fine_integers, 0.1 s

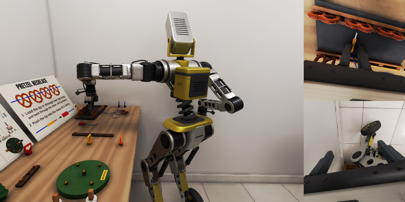R 80 -302 661, 0 -2 -100, -96 30 0, 110. L 430 426 807, 2 2 -100, 82 -58 0, 18. Base. Camera -709 678 1208, 80 -53 -27, -54 -84 4
7978,-30243,66065,18568,-25191,162,11000,43004,42624,80686,-27810,-14390,-365,1764,0,0,0

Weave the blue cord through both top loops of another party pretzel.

7977,-30270,66084,18568,-25190,159,11000,42841,42347,80607,-27921,-14428,-68,1763,13,-5,-4
